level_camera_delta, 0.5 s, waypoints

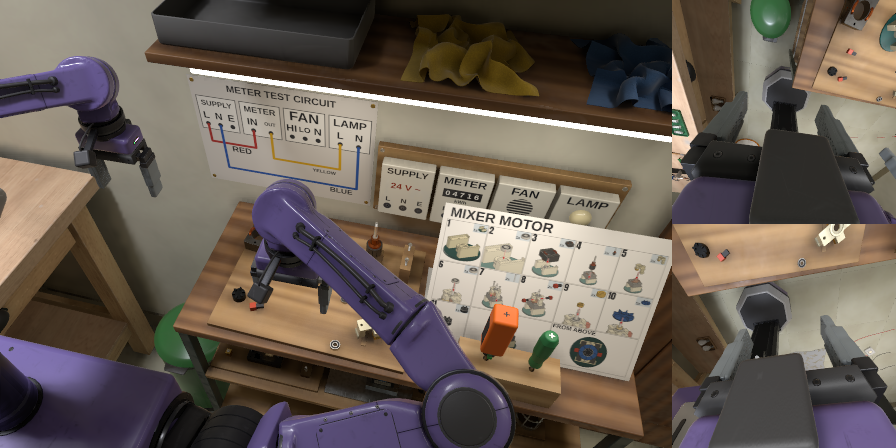R -67 694 459, 0 100 0, 98 0 -22, 94. L -378 627 662, 0 100 0, 98 0 -22, 94. Base. Camera 947, 0 74 67, 100 0 0

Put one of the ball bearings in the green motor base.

R499499496501500500500 L501498496501500500500 B521501538
